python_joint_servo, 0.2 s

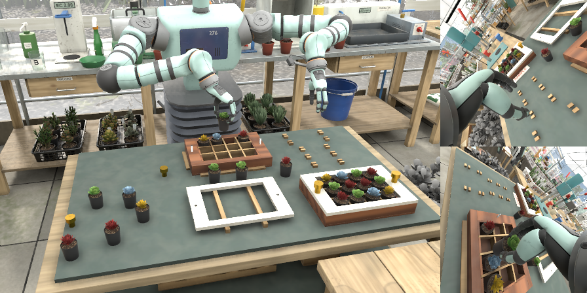R joints 72 41 -57 116 80 -89 69, 455 2 137, -1 -1 -100, 73 68 -1, 32, tips 13 14 104, 18 58 105, 3 58 105. L joints 60 85 -48 121 85 -79 78, 501 300 173, 0 0 -100, -100 0 0, 50, tips 13 -8 105, 18 -71 106, 3 -70 105. Torso joints 236. Base. Camera 1617 -261 699, -85 18 -49, 21 98 0
right.servo_j([1.260, 0.707, -1.003, 2.022, 1.393, -1.549, 1.205])
right.gripper.move(0.032)
right.move_thumb(0.013, 0.014, 0.104)
right.move_index(0.018, 0.058, 0.105)
right.move_middle(0.003, 0.058, 0.105)
left.servo_j([1.045, 1.492, -0.839, 2.104, 1.490, -1.370, 1.368])
left.gripper.move(0.050)
left.move_thumb(0.013, -0.008, 0.105)
left.move_index(0.018, -0.071, 0.106)
left.move_middle(0.003, -0.070, 0.105)
torso.move(0.236)
base.move(0.000, 0.000, 0.000)

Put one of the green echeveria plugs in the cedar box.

right.servo_j([1.223, 0.636, -1.032, 1.984, 1.303, -1.517, 1.181])
right.gripper.move(0.017)
right.move_thumb(0.014, 0.023, 0.103)
right.move_index(0.017, 0.054, 0.104)
right.move_middle(0.003, 0.054, 0.104)
left.servo_j([1.047, 1.492, -0.838, 2.105, 1.491, -1.372, 1.370])
base.move(0.000, 0.000, 0.001)
